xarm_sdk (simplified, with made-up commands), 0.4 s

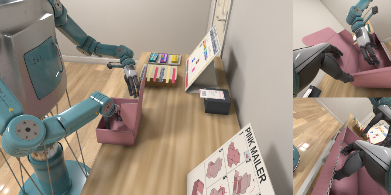R 387 -5 817, 1 1 -100, 17 99 1, 81, tips 15 0 125, 21 94 125, 4 96 125. L 456 109 913, 23 -41 -88, -43 77 -47, 80, tips 15 1 124, 21 -94 125, 5 -94 125. Base. Camera 647 -760 1489, -12 82 -56, 99 15 1
right.set_servo_cartesian([386.6, -5.0, 816.9, 179.4, 0.5, 170.4])
right.set_gripper_position(714)
right.move_thumb(15.1, -0.2, 124.6)
right.move_index(21.0, 94.4, 125.3)
right.move_middle(3.7, 96.5, 125.3)
left.set_servo_cartesian([455.9, 109.5, 913.4, -152.2, 0.0, -151.0])
left.set_gripper_position(708)
left.move_thumb(15.3, 0.8, 124.4)
left.move_index(21.2, -94.4, 125.5)
left.move_middle(4.8, -94.0, 125.4)
base.move(0.0, 0.0, 0.0)

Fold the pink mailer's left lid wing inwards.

right.set_servo_cartesian([385.2, -6.5, 808.8, 179.8, 0.1, 170.3])
right.set_gripper_position(569)
right.move_thumb(14.9, 5.8, 124.7)
right.move_index(20.9, 91.0, 126.5)
right.move_middle(3.7, 94.3, 125.4)
left.set_servo_cartesian([467.7, 109.8, 913.8, -152.1, -0.2, -150.5])
left.set_gripper_position(723)
left.move_thumb(14.6, 0.7, 124.3)
left.move_index(21.0, -94.0, 125.5)
left.move_middle(3.7, -97.6, 125.4)
base.move(0.1, 0.0, 0.0)
